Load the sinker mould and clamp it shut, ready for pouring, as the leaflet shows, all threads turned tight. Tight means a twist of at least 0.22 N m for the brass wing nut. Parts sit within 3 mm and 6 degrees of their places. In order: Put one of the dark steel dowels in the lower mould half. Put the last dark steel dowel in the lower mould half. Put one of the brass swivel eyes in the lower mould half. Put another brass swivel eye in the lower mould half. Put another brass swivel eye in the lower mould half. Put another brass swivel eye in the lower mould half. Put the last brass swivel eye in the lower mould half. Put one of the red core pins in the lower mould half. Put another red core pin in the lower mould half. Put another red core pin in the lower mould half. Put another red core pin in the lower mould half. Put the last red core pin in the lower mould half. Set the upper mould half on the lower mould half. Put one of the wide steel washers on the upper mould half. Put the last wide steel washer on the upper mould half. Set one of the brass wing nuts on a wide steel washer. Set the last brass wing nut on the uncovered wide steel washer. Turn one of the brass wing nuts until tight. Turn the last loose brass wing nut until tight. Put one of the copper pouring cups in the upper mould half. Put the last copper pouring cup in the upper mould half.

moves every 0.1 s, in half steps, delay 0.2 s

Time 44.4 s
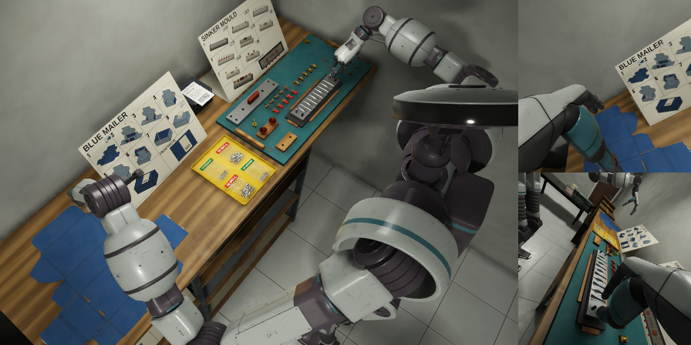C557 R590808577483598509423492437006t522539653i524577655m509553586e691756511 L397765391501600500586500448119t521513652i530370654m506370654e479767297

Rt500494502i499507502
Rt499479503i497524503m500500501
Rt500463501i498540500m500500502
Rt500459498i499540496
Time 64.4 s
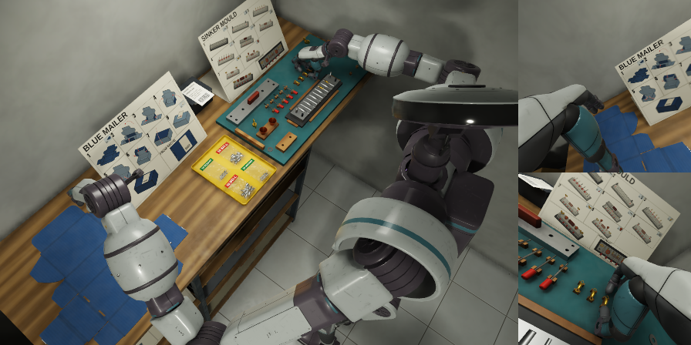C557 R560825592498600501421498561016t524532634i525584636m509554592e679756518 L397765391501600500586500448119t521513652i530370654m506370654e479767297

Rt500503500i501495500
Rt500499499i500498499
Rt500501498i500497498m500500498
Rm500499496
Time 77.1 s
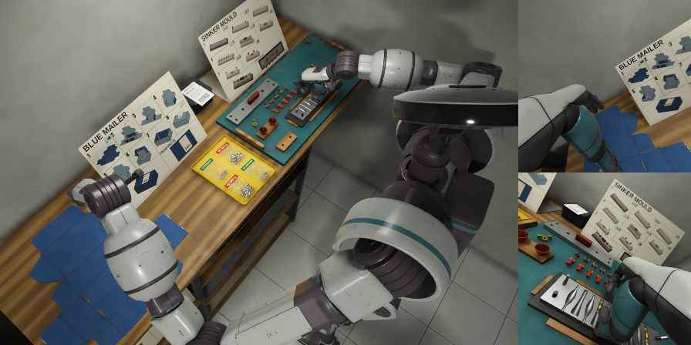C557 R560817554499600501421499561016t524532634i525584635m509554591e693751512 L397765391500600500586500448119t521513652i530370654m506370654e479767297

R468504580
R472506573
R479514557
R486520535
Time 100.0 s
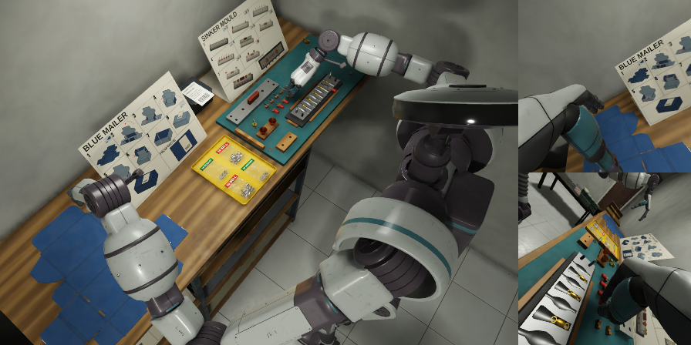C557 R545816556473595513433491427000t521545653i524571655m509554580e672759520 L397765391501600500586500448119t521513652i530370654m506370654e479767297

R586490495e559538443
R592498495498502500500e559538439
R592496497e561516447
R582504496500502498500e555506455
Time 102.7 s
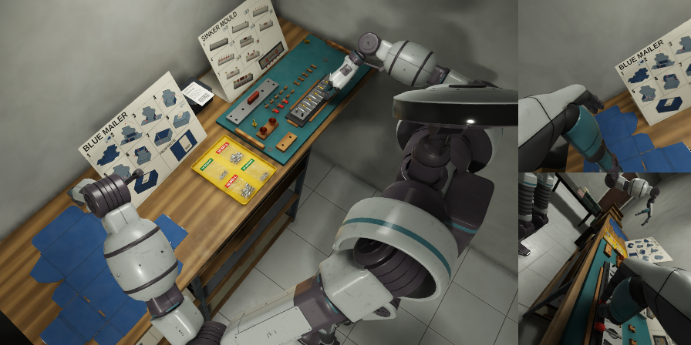C557 R582817555473595514430491429000t521545653i524571655m509555579e698762500 L397765391501600500586500448119t521513652i530370654m506370654e479767297

Rt501500500i500499500
R500500502t500499500i500501500
hold
Rt500499500i500501500
R500498500i500501500
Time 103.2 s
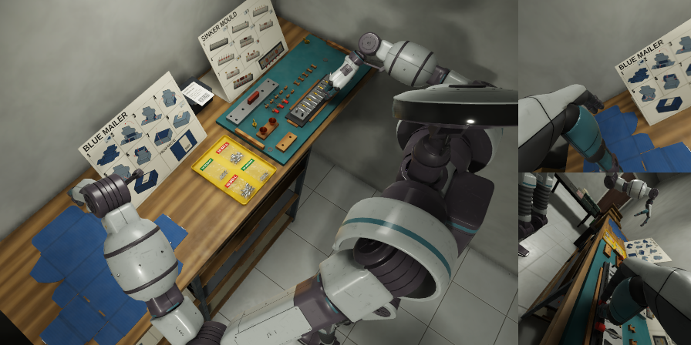C557 R582817555473595513430490429000t521543653i524572655m509555579e698763500 L397765391501600500586500448119t521513652i530370654m506370654e479767297

R500488498t500498500i499503500
R496480498502500498500
R480478497m500500502
R460482496i500501500m500499506
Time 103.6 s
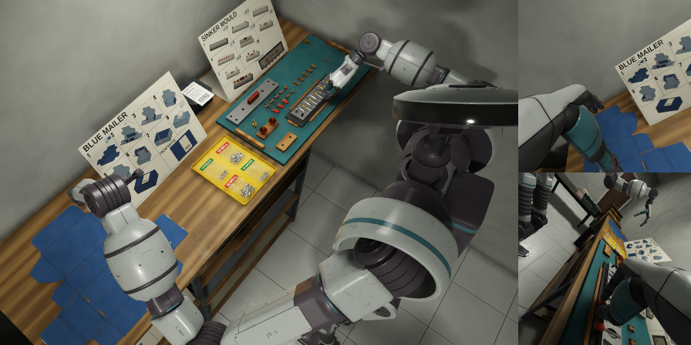C557 R582816555473595513430490429002t521542653i524574655m509555579e698763500 L397765391501600500586500448119t521513652i530370654m506370654e479767297

R438490495500498500500m500499505
R418496492t501500500m500500509
R408498491500498500500
R406500489m500500506
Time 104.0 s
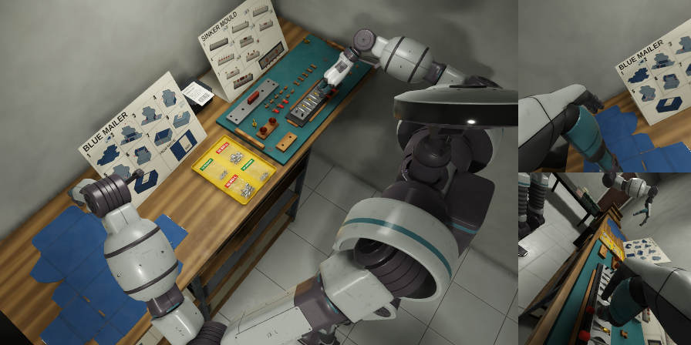C557 R574813554474595514431491428004t521541653i524576655m509554584e694761505 L397765391500600500586500448119t521513652i530370654m506370654e479767297

R406500489500498502500m500500503
R406500489
R416504490500498502500
R430510490500498502500
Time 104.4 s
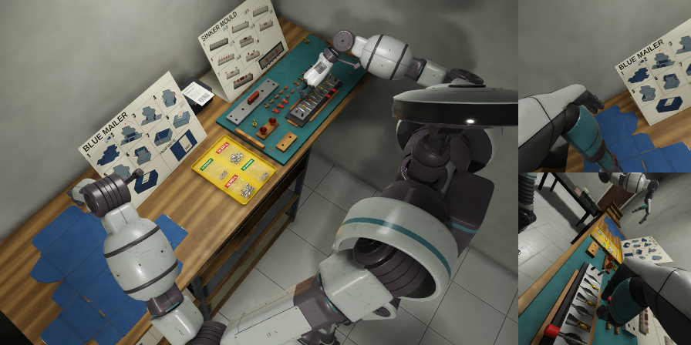C557 R554813552474596513432491428004t521541653i524576655m509554592e680762513 L397765391501600500586499448119t521513652i530370654m506370654e479767297

R456518494
R478520497
R494516500
hold
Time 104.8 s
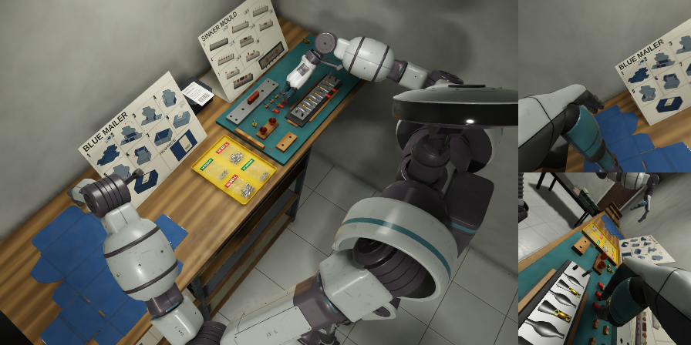C557 R539815550474596513433491427004t521541653i524576655m509554592e668767516 L397765391501600500586499448119t521513652i530370654m506370654e479767297

R500502498
hold
hold
hold
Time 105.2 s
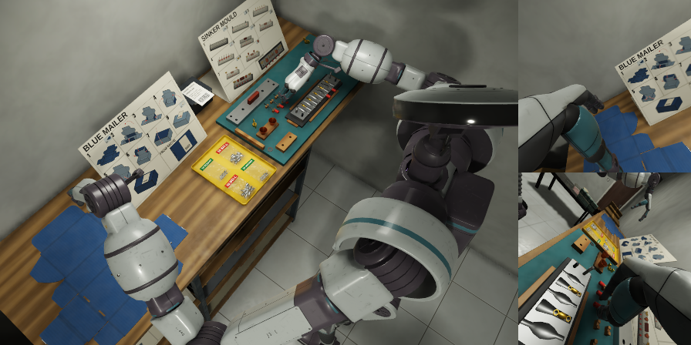C557 R538817550473595513432491427004t521541653i524576655m509554592e667769516 L397765391500600500586500448119t521513652i530370654m506370654e479767297

hold
R500504502
R500512502
R500522500
R500528500
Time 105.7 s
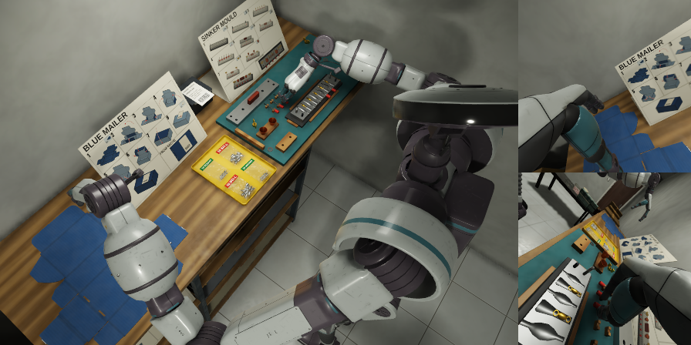C557 R538817550473595513432491427004t521541653i524576655m509554592e667769515 L397765391501600500586500448119t521513652i530370654m506370654e479767297

R500520500
hold
hold
hold
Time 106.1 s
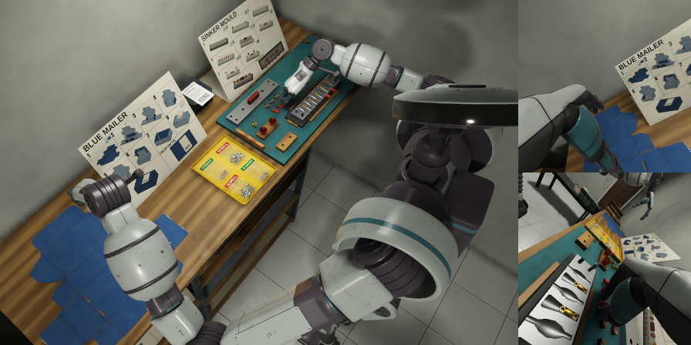C557 R538822550473595513433491427004t521541653i524576655m509554592e666771514 L397765391501600500586499448119t521513652i530370654m506370654e479767297

Rt500502500i500497500
Rt500505500i501493500
hold
Rt500502500i501494500
Rt501504499i501494498
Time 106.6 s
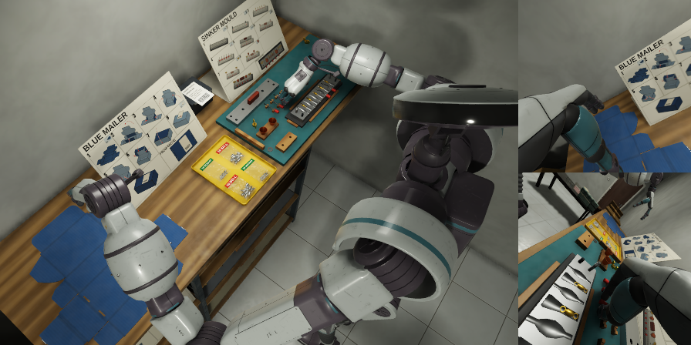C557 R538822550473595513433491427001t521543653i524573656m509554592e666771514 L397765391501600500586500448119t521513652i530370654m506370654e479767297

Rt501509497i502490496m500500497
Rt502513496i502488495m500499496
Rm500500496
Rt501513496i501487496m500500496
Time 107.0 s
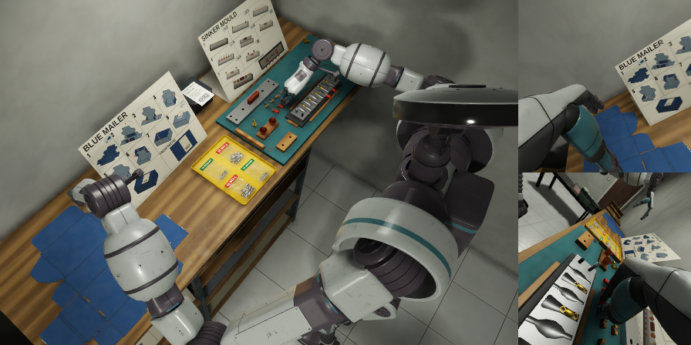C557 R538822550473595513433491427000t521543654i525571656m509554592e666771514 L397765391501600500586500448119t521513652i530370654m506370654e479767297

Ri502487496m500500496
Rm500500496
hold
R500492500t502512496m500500496e502490508
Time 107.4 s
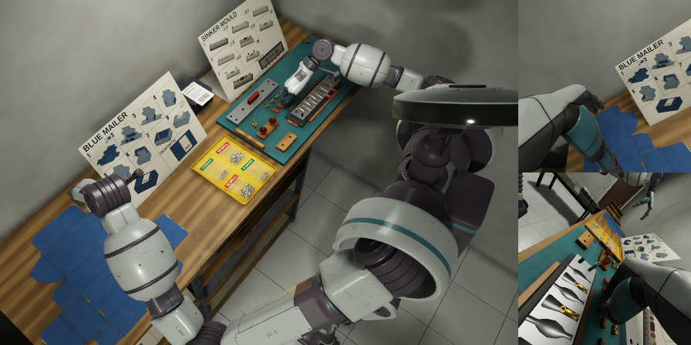C557 R538822550473595513433491427000t521544653i524571655m509554586e666771514 L397765391501600500586500448119t521513652i530370654m506370654e479767297

R500480500
R510464499m500501497
R524456497
R556460495m500501498
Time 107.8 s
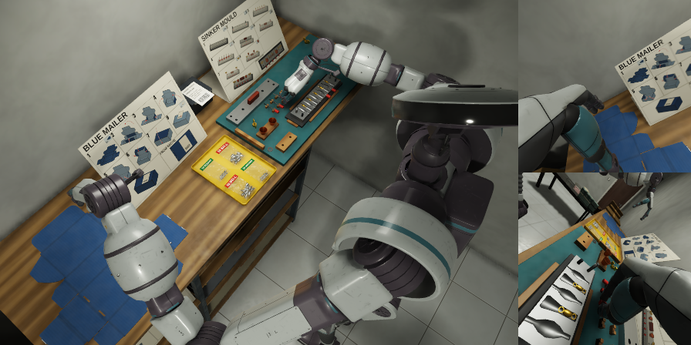C557 R538820550473595513433491427000t521544653i525570655m509554581e667769515 L397765392501600500586499448119t521513652i530370654m506370654e479768297

R585472491500502500500e574482474
R603484489e573526440
R609494488498502500500e566546423
R603502489e566526433
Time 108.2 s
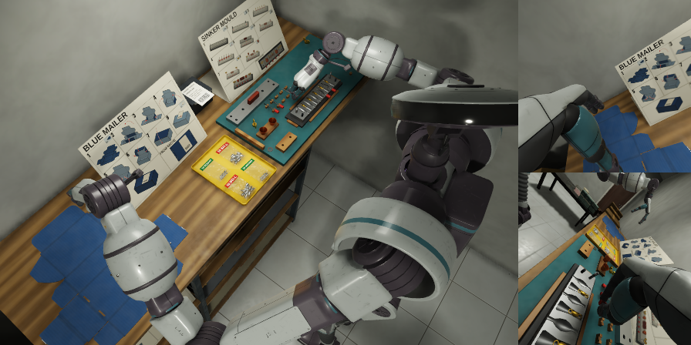C557 R549812549473595514432491427000t521544653i525570655m509555579e678764514 L397765392501600500586500448119t521513652i530370654m506370654e479768297

R589504493500502498500e561506447
R558518495
R530526498
R510520501
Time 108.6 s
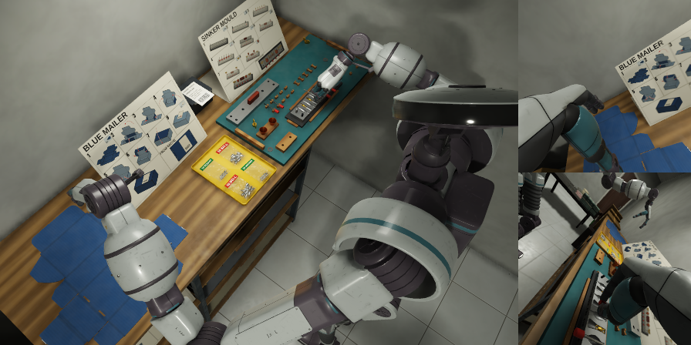C557 R571811547472595514431491428000t521544653i525570655m509555579e692770499 L397765391500600500586500448119t521513652i530370654m506370654e479768297

R504512500
hold
hold
hold
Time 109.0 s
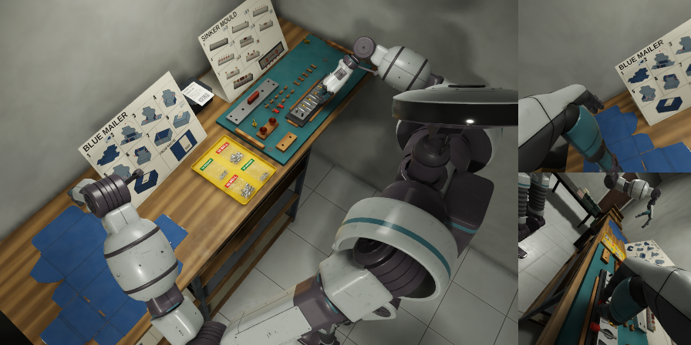C557 R575815546473595514431491428000t521544653i525570655m509555579e694771496 L397765392501600500586500448119t521513652i530370654m506370654e479768297

hold
hold
R500502500
R500506498498502500500
R500510498
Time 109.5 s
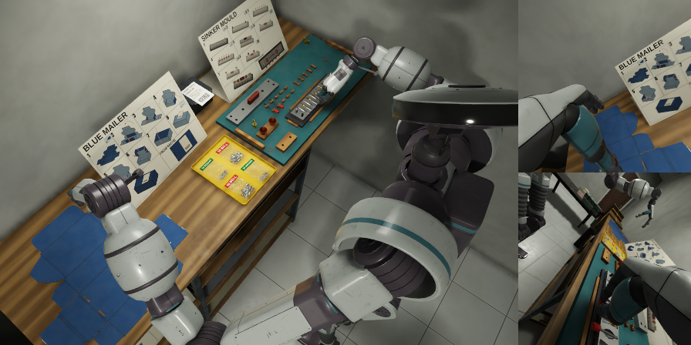C557 R575815546473595514431491428000t521544653i525570655m509555579e694771496 L397765391501600500586500448119t521513652i530370654m506370654e479767297

R500514500t503512497m500501500
R500510500
hold
hold
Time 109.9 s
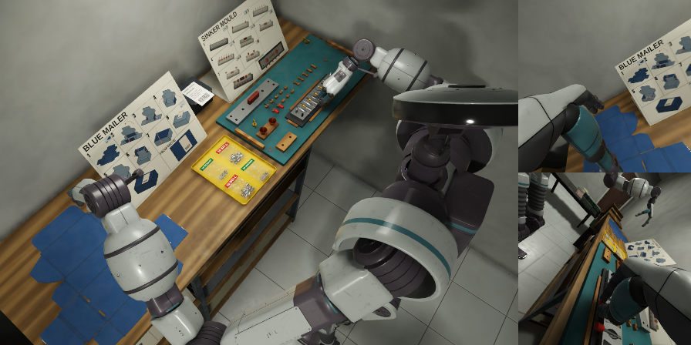C557 R575817546474596513430491429000t522544653i525570655m509556579e694772496 L397765391501600500586500448119t521513652i530370654m506370654e479767297

hold
R500500500500500502500t502510497i501491497
Rt500503499i500497499
Rt500499500i500501500
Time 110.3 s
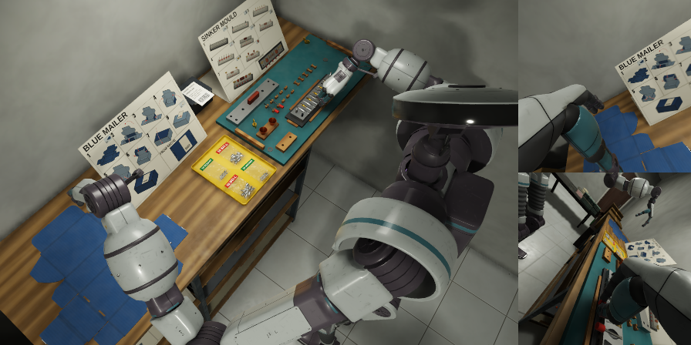C557 R575817546473595513430491429000t522544653i525570655m509556579e694772496 L397765391501600500586500448119t521513652i530370654m506370654e479767297

hold
Rt500499500
R500498500t500499500i500501500
R500488500t500497500i500503500
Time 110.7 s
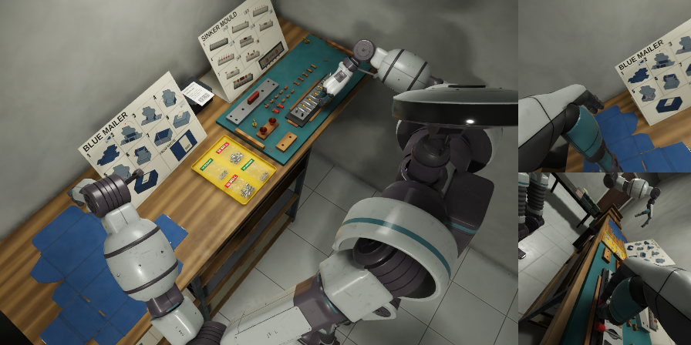C557 R575817546473595513430490429001t522542654i525572656m509556579e694772495 L397765391501600500586500448119t521513652i530370654m506370654e479767297

R496478500t500496500i499504500
R476478499t500498500m500499503
R450482497500500498500t500501500m500496505
R420490496500498498500m500499505
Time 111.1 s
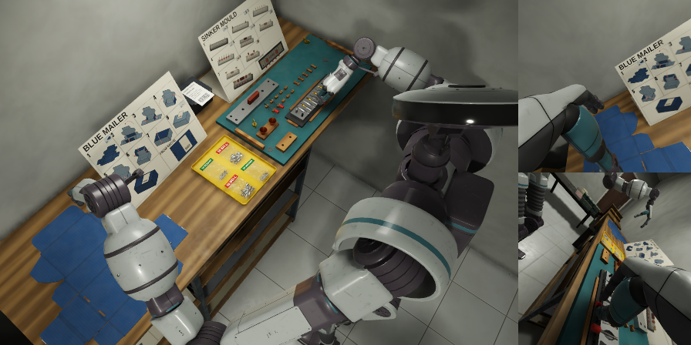C557 R574814546473595513430490429006t522539654i524575656m509556579e694771496 L397765391500600500586500448119t521513652i530370654m506370654e479767297

R400496495m500500509
R392500494500498500500i500499499
R390500492502496502500m499500506
R396502492
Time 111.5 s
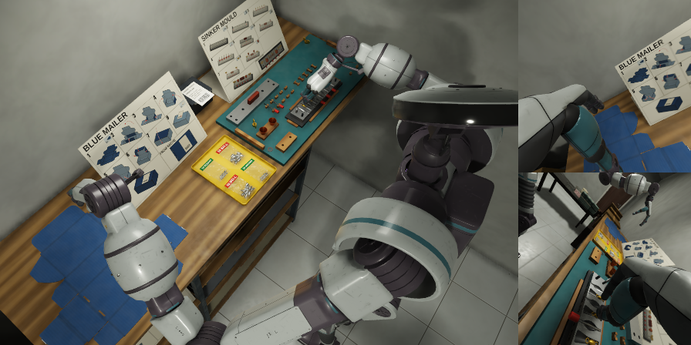C557 R556813545474596513431491428004t522540654i524576656m509554588e684771505 L397765391501600500586499448119t521513652i530370654m506370654e479767297

R410508493m500500502
R440516495
R468522496
R488518497
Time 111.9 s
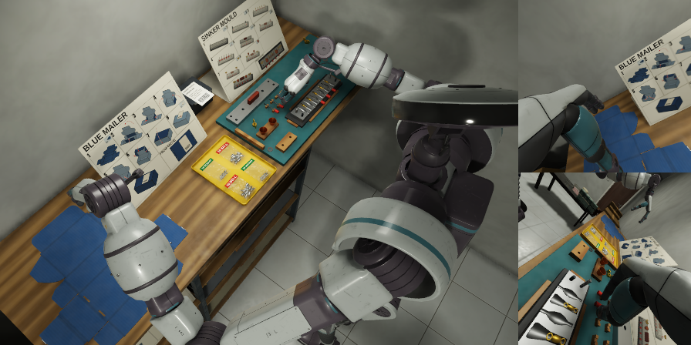C557 R536814544474596513432491427004t522540654i524575655m509554592e666775511 L397765391501600500586499448119t521513652i530370654m506370654e479767297

R496508500
hold
hold
hold
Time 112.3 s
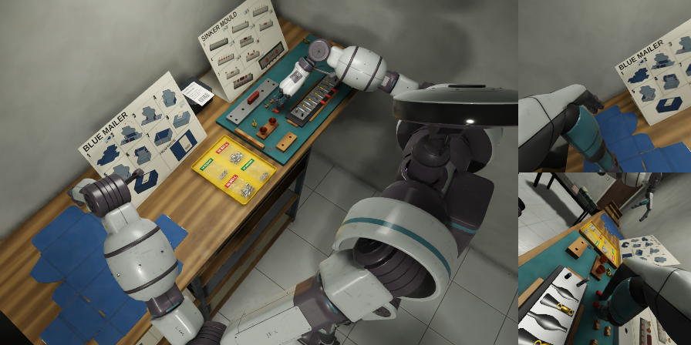C557 R533817543473595513432491427004t522540654i524575655m509554593e662777511 L397765391500600500586500448119t521513652i530370654m506370654e479767297

hold
hold
R502506500500498500500
R502512500
R500522500
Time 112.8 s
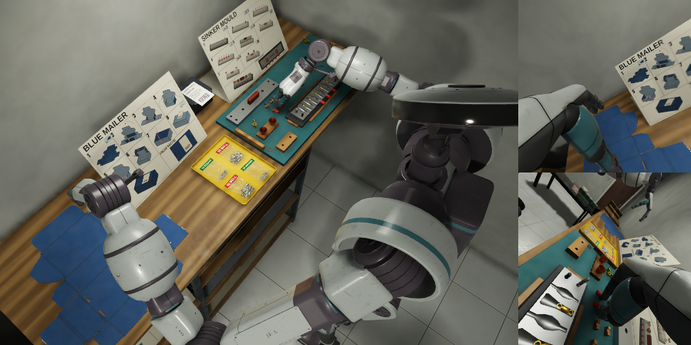C557 R533817543473595513432491427004t522540654i524575655m509554593e662777511 L397765391501600500586500448119t521513652i530370654m506370654e479767297

R500528500
R500520498
hold
R500502500
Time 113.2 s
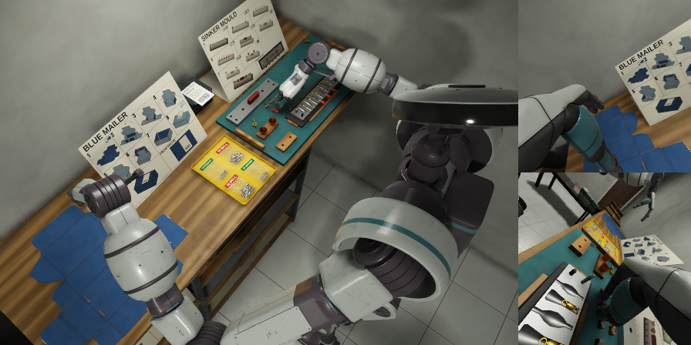C557 R533821543473595513433491427004t522540654i524575655m509554593e662779510 L397765391501600500586500448119t521513652i530370654m506370654e479767297

hold
Rt500503499i500499500
Rt500506500i501496501
hold
Rt500504500i501494500
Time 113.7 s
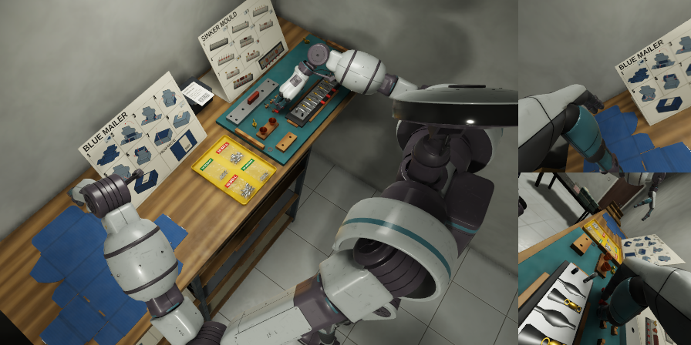C557 R533822543473595513433491427003t522541653i524575655m509554593e662779510 L397765391501600500586500448119t521513652i530370654m506370654e479767297

Rt500503499i500495498
Rt501507497i501491496m500500497
Rt502512496i502488496m500499496
Ri502489496m500500496
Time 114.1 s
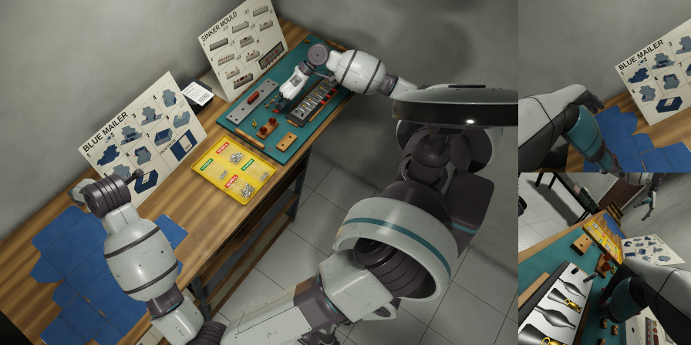C557 R533822543473595513433491427000t521544654i524572656m509554593e662779510 L397765391501600500586500448119t521513652i530370654m506370654e479768297

Rm500500496
Rm500500496
Rt501508498i501493498m500500496
Rt501505498i501496499m500500496
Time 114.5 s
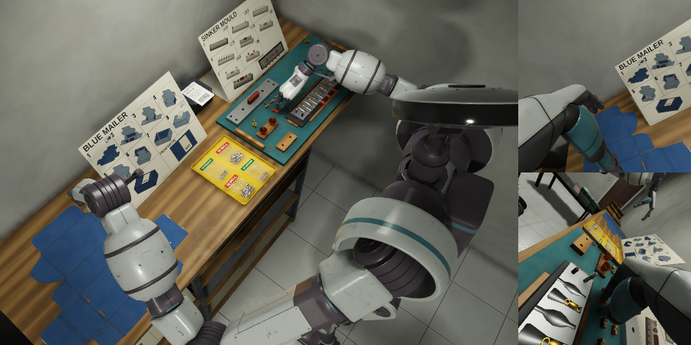C557 R533822543473595513433491427000t521544653i525571655m509554588e662779510 L397765391501600500586500448119t521513652i530370654m506370654e479767297

Rm500500497
R500498500m500501498
R500490500i500495499
R500480500
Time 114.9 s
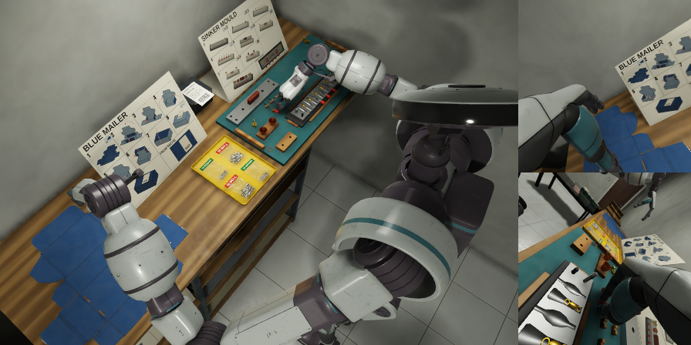C557 R533822543473595513433491427000t522544653i525572655m509554583e662779510 L397765391501600500586500448119t521513652i530370654m506370654e479767297

R504464498
R512452499
R530448496
R551450491
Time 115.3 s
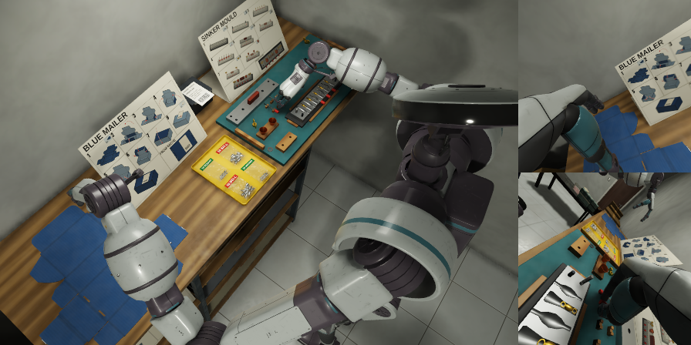C557 R534818543473595513433491427000t522544653i524572655m509555582e663777511 L397765391501600500586500448119t521513652i530370654m506370654e479767297

R575464488498502500500t501506499i501494498
R591480485t501507498i501493497m500501499
R599494483498502500500t501508498i501492497m500501498
R597500485t501510497i501491497e581494450
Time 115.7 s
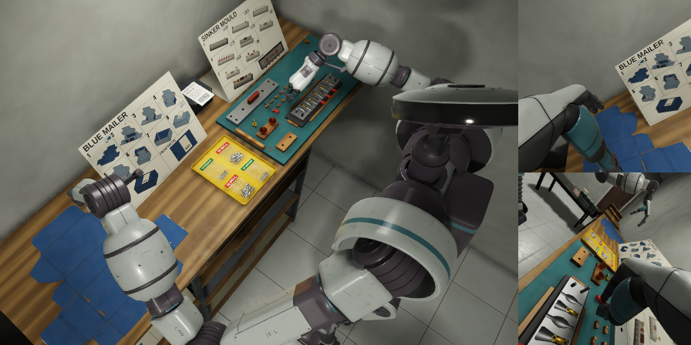C557 R544807542473595513432491427000t522544653i524572655m509555582e674771511 L397765391501600500586500448119t521513652i530370654m506370654e479767297

R581516486500502498500t501511497i502490497m500500498
R561532489t501512497i502489497
R534538496
R514536499t501509497i501490497
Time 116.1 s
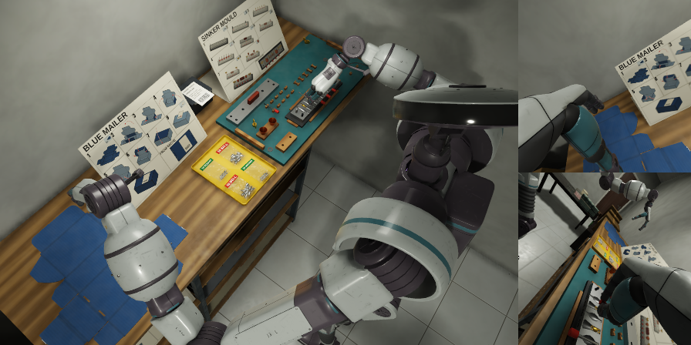C557 R564807538473595514431491428000t521545653i524571655m509556579e691769501 L397765391500600500586500448119t521513652i530370654m506370654e479767297

R504524500t501506498i501494498
R502512500t501504499m500500501
R500504500t501505499i501495499m500500502
hold
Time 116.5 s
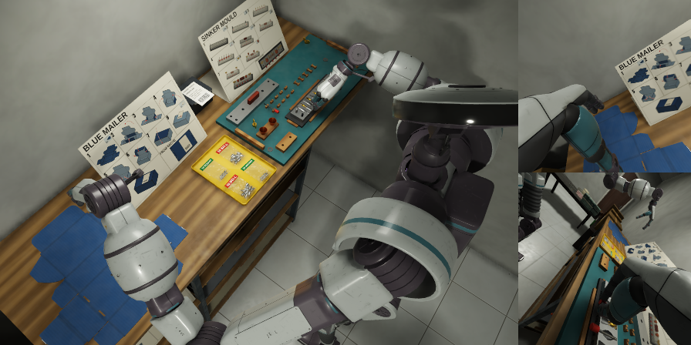C557 R568815538473595514431491428000t521545653i524572655m509556579e694772496 L397765391501600500586500448119t521513652i530370654m506370654e479767297

hold
hold
hold
R500502500
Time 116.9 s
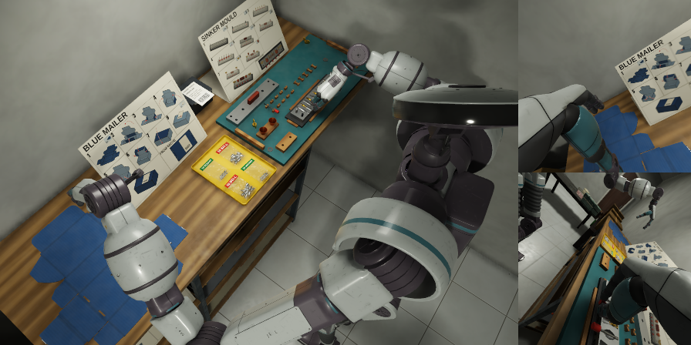C557 R568815538474595514431491428000t521544653i525572656m509556581e694772496 L397765391501600500586500448119t521513652i530370654m506370654e479767297

R500504500500502502500
R500510498
R500514498
hold
hold
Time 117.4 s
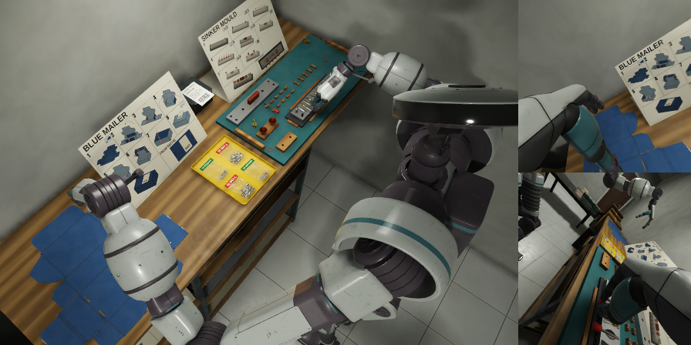C557 R568816537473595514430490429000t521544653i525572656m509556581e694773495 L397765391501600500586500448119t521513652i530370654m506370654e479767297

hold
R500502500
hold
hold
